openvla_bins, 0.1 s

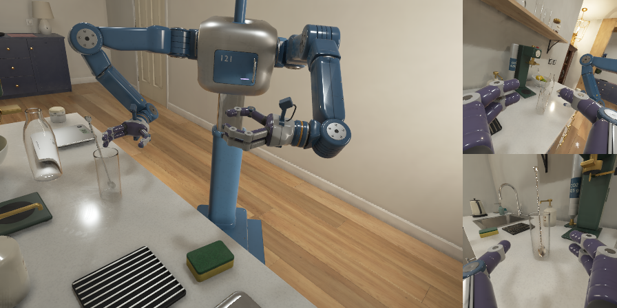R -340 -36 939, -6 49 -87, -99 -10 1, 95, tips 0 -57 145, 12 55 146, -12 56 147. L -9 -72 667, -99 -16 0, 10 -60 79, 60, tips 0 39 138, 12 -38 139, -12 -38 139. Camera 548, 9 -89 -46

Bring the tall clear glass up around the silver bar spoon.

done
